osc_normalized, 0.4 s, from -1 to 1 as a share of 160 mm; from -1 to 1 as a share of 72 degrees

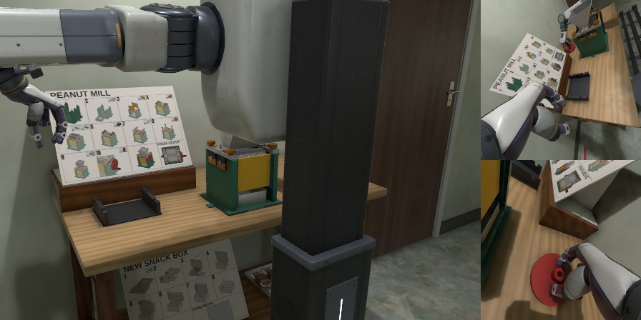R 635 -231 805, 0 0 -100, 47 88 0, 37, tips 15 21 125, 24 73 125, 7 73 125, -10 40 66, -22 39 59. L 406 390 1047, 0 0 -100, -57 82 0, 33, tips 15 -23 124, 24 -71 126, 6 -71 125, -10 -40 66, -21 -39 60. Base. Camera -587 494 1261, 81 -52 -28, -54 -84 1

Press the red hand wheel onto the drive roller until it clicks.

[0.000, 0.000, 0.000, 0.000, 0.000, 0.000, 0.48, 0.000, 0.044, 0.001, 0.000, -0.038, 0.000, 0.000, -0.038, 0.000, 0.000, 0.000, 0.000, 0.000, 0.000, 0.000, 0.000, 0.000, 0.000, 0.000, 0.000, 0.000, 0.31, 0.000, 0.000, 0.000, 0.000, 0.000, 0.000, 0.000, 0.000, 0.000, 0.000, 0.000, 0.000, 0.000, 0.000, 0.000, 0.000, 0.000, 0.000]
